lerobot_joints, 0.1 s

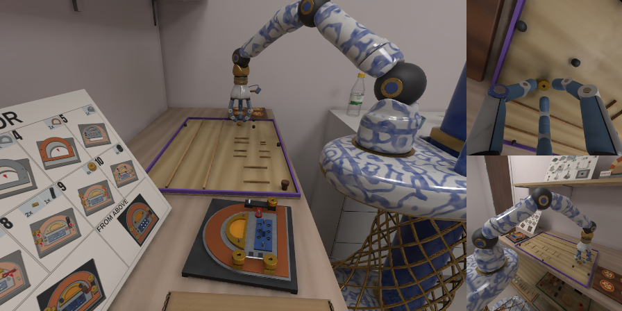R joints 46 50 7 74 -6 56 -129, 481 -382 42, 0 0 -100, -1 100 0, 30, tips 0 -23 146, 20 12 146, -20 12 146. Torso joints 550. Base. Camera 451 669 348, 5 -90 -42, -100 -6 1
{"j1.pos": 46.1, "j2.pos": 49.5, "j3.pos": 6.5, "j4.pos": 74.4, "j5.pos": -6.0, "j6.pos": 56.4, "j7.pos": -129.0, "grip.pos": 21, "thumb_x.pos": 0.0, "thumb_y.pos": -22.6, "thumb_z.pos": 146.1, "index_x.pos": 19.9, "index_y.pos": 11.6, "index_z.pos": 146.1, "middle_x.pos": -19.6, "middle_y.pos": 11.6, "middle_z.pos": 146.4, "t1.pos": 550.5, "forward.pos": 0.0, "left.pos": 0.0, "turn_left.pos": 0.0}

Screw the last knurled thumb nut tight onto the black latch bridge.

{"j1.pos": 45.8, "j2.pos": 51.1, "j3.pos": 6.6, "j4.pos": 74.2, "j5.pos": -6.3, "j6.pos": 55.0, "j7.pos": -129.1, "grip.pos": 21, "thumb_x.pos": 0.0, "thumb_y.pos": -22.7, "thumb_z.pos": 146.1, "index_x.pos": 20.0, "index_y.pos": 11.7, "index_z.pos": 146.1, "middle_x.pos": -19.4, "middle_y.pos": 11.2, "middle_z.pos": 146.4, "t1.pos": 550.5, "forward.pos": 0.0, "left.pos": 0.1, "turn_left.pos": 0.0}
